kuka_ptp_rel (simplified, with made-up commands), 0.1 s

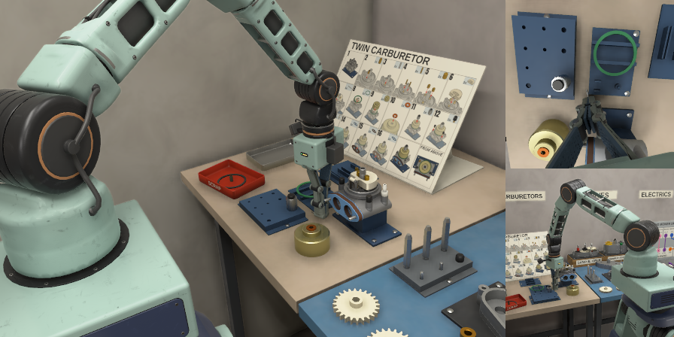R joints 56 60 -16 86 24 37 78, 246 -510 20, 0 0 -100, 32 -95 0, 0. Torso joints 434. Base. Camera -539 -2 610, 81 -37 -46, -45 -89 -9

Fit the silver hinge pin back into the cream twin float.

GRIP(0.6)
